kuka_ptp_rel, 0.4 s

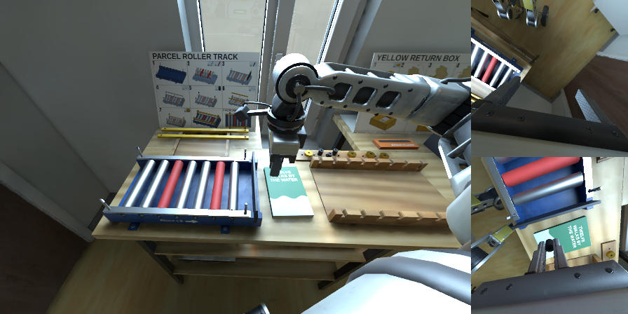R joints 82 63 -76 127 -89 98 3, 344 -231 139, 0 0 -100, 88 -48 0, 15. L joints 152 63 -123 103 -60 107 -143, 360 329 340, 0 0 -100, 0 100 0, 110. Torso joints 421. Base. Head -23 44. Camera 116 -32 449, 67 -28 -69, -39 -92 0

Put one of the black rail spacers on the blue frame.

R: PTP_REL {A1 -0.36, A2 -12.91, A3 -1.28, A4 5.08, A5 -1.01, A6 0.82, A7 15.04}
R: GRIP(0.2)
